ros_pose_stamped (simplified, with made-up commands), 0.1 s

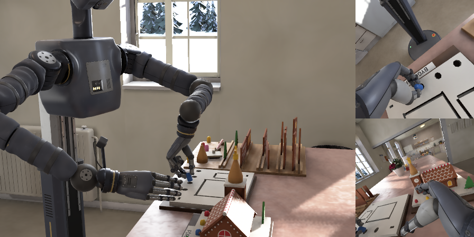R 533 -235 1024, 13 89 -44, 98 -4 20, 96, tips 15 -12 123, 21 106 124, 4 106 125, -13 107 122, -28 104 102. L 461 30 963, 39 10 -92, 88 24 40, 10, tips 15 -33 124, 23 -57 125, 6 -58 125, -10 -43 56, -22 -42 51. Base. Camera 1211 -1238 1480, -51 83 -22, 85 52 -2
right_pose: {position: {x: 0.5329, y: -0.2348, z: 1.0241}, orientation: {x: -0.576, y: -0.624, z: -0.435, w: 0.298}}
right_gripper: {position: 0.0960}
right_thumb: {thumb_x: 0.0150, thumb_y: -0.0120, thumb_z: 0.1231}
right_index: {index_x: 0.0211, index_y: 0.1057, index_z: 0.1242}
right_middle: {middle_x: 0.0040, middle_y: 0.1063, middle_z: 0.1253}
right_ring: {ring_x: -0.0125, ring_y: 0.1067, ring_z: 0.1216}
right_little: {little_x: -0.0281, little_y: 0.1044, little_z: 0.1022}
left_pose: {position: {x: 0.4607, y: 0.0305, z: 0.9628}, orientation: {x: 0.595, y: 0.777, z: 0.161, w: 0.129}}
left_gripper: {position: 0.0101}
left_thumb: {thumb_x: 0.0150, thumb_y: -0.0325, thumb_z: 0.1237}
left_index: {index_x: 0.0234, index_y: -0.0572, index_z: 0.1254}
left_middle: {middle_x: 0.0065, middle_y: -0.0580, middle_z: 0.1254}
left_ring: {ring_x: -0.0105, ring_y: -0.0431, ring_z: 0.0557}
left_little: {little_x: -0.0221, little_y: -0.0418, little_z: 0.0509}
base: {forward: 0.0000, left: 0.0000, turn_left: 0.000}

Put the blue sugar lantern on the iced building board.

right_pose: {position: {x: 0.5330, y: -0.2346, z: 1.0241}, orientation: {x: -0.576, y: -0.625, z: -0.435, w: 0.298}}
right_index: {index_x: 0.0211, index_y: 0.1056, index_z: 0.1243}
right_ring: {ring_x: -0.0126, ring_y: 0.1067, ring_z: 0.1216}
left_pose: {position: {x: 0.4621, y: 0.0311, z: 0.9567}, orientation: {x: 0.595, y: 0.777, z: 0.161, w: 0.130}}
left_gripper: {position: 0.0000}
left_thumb: {thumb_x: 0.0162, thumb_y: -0.0448, thumb_z: 0.1195}
left_index: {index_x: 0.0220, index_y: -0.0509, index_z: 0.1229}
left_middle: {middle_x: 0.0055, middle_y: -0.0510, middle_z: 0.1214}
left_ring: {ring_x: -0.0107, ring_y: -0.0434, ring_z: 0.0556}
left_little: {little_x: -0.0214, little_y: -0.0410, little_z: 0.0516}
